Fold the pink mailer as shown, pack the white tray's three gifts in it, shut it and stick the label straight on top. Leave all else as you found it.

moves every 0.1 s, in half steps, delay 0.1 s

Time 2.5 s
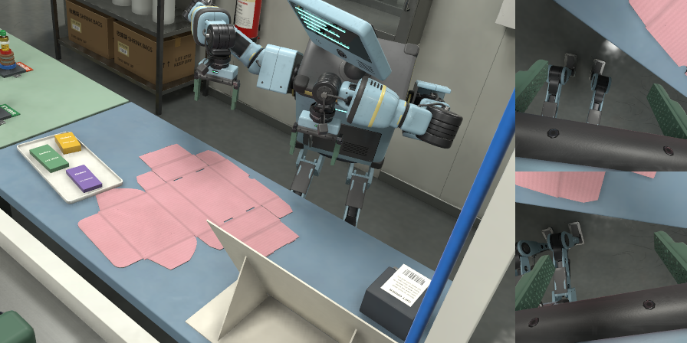C534 R487696626499600500405499530110e466653700 L560705574500600500404499529110e635661558

hold
R500496500 L500496500e499504498
R500484500e501486502 L500484500e495510496
R500470500e501472502 L500468500e491506496
R501458502e502460503 L501456502e490498499
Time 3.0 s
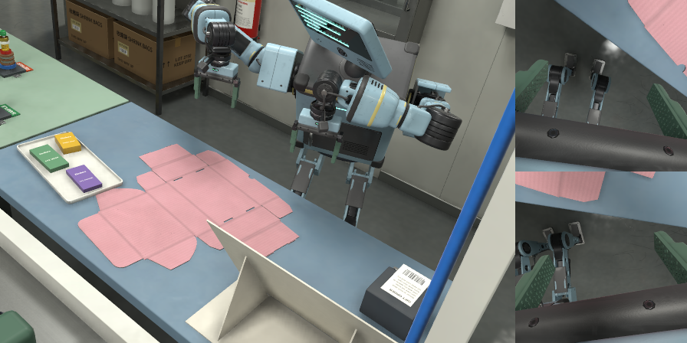C534 R487693626499600500405499530110e466649700 L560701574500600500404499529110e634662558

R501448502498500501500e505454504 L501448502498500501500e490488503
R500452500e504456502 L500454500e493482504
R500460500e503458501 L500460500e493478504
R500462500e501458502 L500462500e494478506
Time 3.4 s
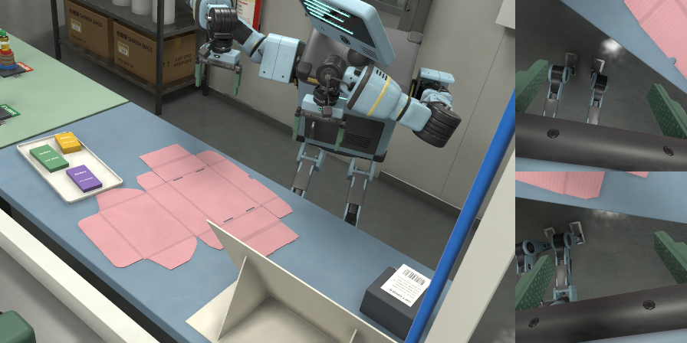C534 R487682627499600499405499530110e467640701 L560690575499600500404499529110e633658558

R500458500e501456502 L500458500e494474506
R500456500e503454501 L500458500e494472506
R500458500e503456501 L500460500e494474506
R500462500e500458500 L500462500e494478506
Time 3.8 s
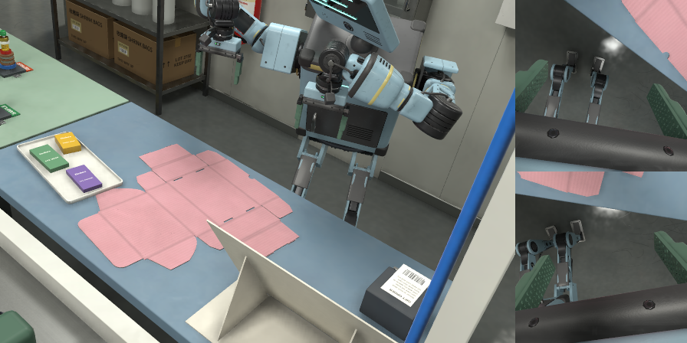C534 R487674627499600499405499530110e467632701 L560682575499600500404499529110e632654559

R499462498e500456500 L500462500e492478507
R499468498e500456500 L499468498e494480506
R500480500502500499500e499466498 L500482500502500499500e494494506
R500494500e498486497 L500496500e493508504
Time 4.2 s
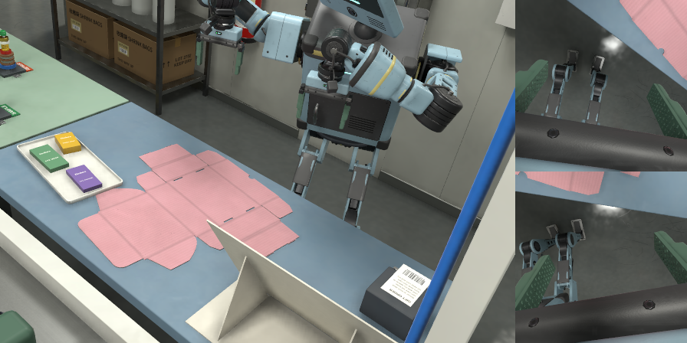C534 R487666627499600499405499530110e468622701 L560674575499600500404499529110e631649561

Le496514500
hold
R500496500
L500498500
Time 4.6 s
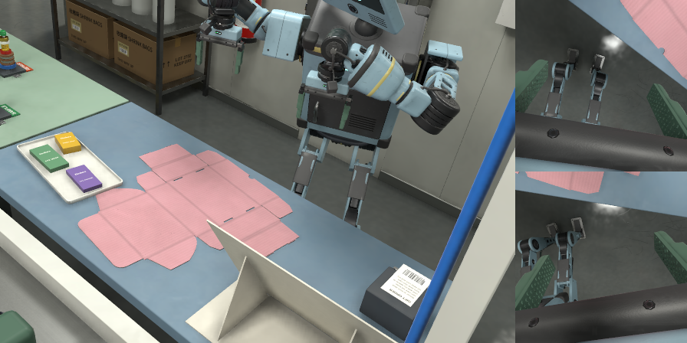C534 R487666626499600500405499530110e467621700 L560674575499600500404499529110e630651561

B500500499
B503500491
B507499478
B511498464
